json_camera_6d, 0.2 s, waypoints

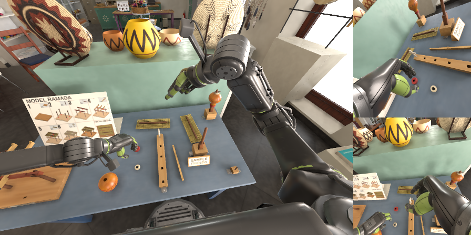R -25 -87 414, -68 53 50, 11 -60 79, 19, tips 15 23 124, 15 71 125, 6 43 74, -10 40 66, -22 39 60. L -215 159 541, 0 66 75, -49 66 -58, 25, tips 15 -27 125, 23 -67 125, 7 -67 125, -10 -40 66, -22 -39 60. Base. Head -8 48. Camera 1420, 0 -67 -74
{"right": {"position": [-0.025, -0.087, 0.414], "rotation": [-0.722, -0.596, -0.352, 0.109, -0.600, 0.793], "gripper": 0.019, "thumb": [0.015, 0.023, 0.124], "index": [0.015, 0.071, 0.125], "middle": [0.006, 0.043, 0.074], "ring": [-0.010, 0.040, 0.066], "little": [-0.022, 0.039, 0.060]}, "left": {"position": [-0.215, 0.159, 0.541], "rotation": [0.873, 0.368, -0.319, -0.487, 0.656, -0.576], "gripper": 0.025, "thumb": [0.015, -0.027, 0.125], "index": [0.023, -0.067, 0.125], "middle": [0.007, -0.067, 0.125], "ring": [-0.010, -0.040, 0.066], "little": [-0.022, -0.039, 0.060]}, "base": [0.000, 0.000, 0.000], "head": [-0.141, 0.833]}

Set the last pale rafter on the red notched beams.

{"right": {"position": [-0.025, -0.087, 0.414], "rotation": [-0.726, -0.593, -0.347, 0.109, -0.598, 0.794], "gripper": 0.020, "thumb": [0.015, 0.024, 0.124], "index": [0.014, 0.072, 0.126], "middle": [0.006, 0.043, 0.074], "ring": [-0.010, 0.040, 0.066], "little": [-0.021, 0.038, 0.058]}, "left": {"position": [-0.169, 0.161, 0.548], "rotation": [0.786, 0.464, -0.408, -0.618, 0.592, -0.518], "gripper": 0.026, "thumb": [0.015, -0.027, 0.125], "index": [0.023, -0.067, 0.126], "middle": [0.007, -0.068, 0.125], "ring": [-0.010, -0.040, 0.065], "little": [-0.021, -0.039, 0.060]}, "base": [0.000, 0.000, 0.001], "head": [-0.140, 0.833]}
